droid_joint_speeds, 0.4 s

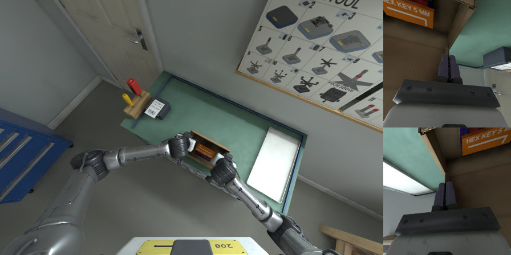R joints -6 21 -41 127 -18 -100 75, 323 -165 150, 43 -26 -86, 56 83 3, 2. L joints 40 26 -82 110 18 -72 61, 423 14 150, 45 -23 -86, 41 91 -3, 2. Torso joints 529. Base. Head 0 69. Camera 216 0 852, 36 0 -93, 0 -100 0

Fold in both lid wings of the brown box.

[-0.18, 0.04, -0.49, -0.48, -1.33, 0.48, 0.55, 1.00, -0.55, 0.20, -0.01, -0.13, -1.62, 0.85, 0.55, 1.00, -0.001, 0.000, 0.000, 0.000, 0.00, 0.00]
